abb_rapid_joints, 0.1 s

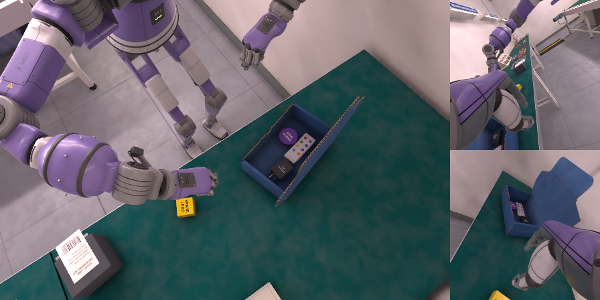R joints 109 68 -93 95 110 -50 -43, 511 -266 118, 0 0 -100, 50 87 0, 37, tips 15 11 125, 15 83 125, 6 44 75, -10 41 66. L joints 97 64 -77 127 111 -47 -40, 369 70 179, 0 -26 -97, -1 97 -26, 10, tips 15 -29 124, 15 -65 125, 7 -43 74, -10 -40 66. Torso joints 424. Base. Camera 745 -299 830, -34 19 -92, 69 72 -10
T_ROB_R: MoveAbsJ [108.9,67.9,-93.4,95.5,110.5,-50.2,-42.7], vmax, fine, tool0;
T_ROB_R: g_MoveTo 37.1;
T_ROB_R: Set_thumb [15.0,11.1,124.6];
T_ROB_R: Set_index [14.8,82.9,125.5];
T_ROB_R: Set_middle [5.7,43.6,74.7];
T_ROB_R: Set_ring [-9.9,40.6,65.8];
T_ROB_L: MoveAbsJ [97.3,64.2,-77.3,126.8,111.0,-47.0,-39.9], vmax, fine, tool0;
T_ROB_L: g_MoveTo 9.8;
T_ROB_L: Set_thumb [14.8,-29.1,124.4];
T_ROB_L: Set_index [15.4,-64.5,125.2];
T_ROB_L: Set_middle [6.7,-43.4,73.7];
T_ROB_L: Set_ring [-10.0,-40.3,65.9];
Set_torso [424.0];
Set_base [0.0,0.0,0.0];

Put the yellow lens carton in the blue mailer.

T_ROB_R: MoveAbsJ [107.8,70.2,-93.0,95.6,110.9,-49.7,-43.8], vmax, fine, tool0;
T_ROB_R: g_MoveTo 45.1;
T_ROB_R: Set_thumb [14.9,5.3,124.5];
T_ROB_R: Set_index [15.3,88.4,125.6];
T_ROB_R: Set_middle [5.7,43.5,74.7];
T_ROB_R: Set_ring [-9.9,40.6,65.9];
T_ROB_L: g_MoveTo 10.2;
T_ROB_L: Set_thumb [14.9,-28.9,124.4];
T_ROB_L: Set_index [15.2,-63.7,125.3];
T_ROB_L: Set_middle [6.6,-44.1,73.0];
T_ROB_L: Set_ring [-9.9,-40.3,65.3];
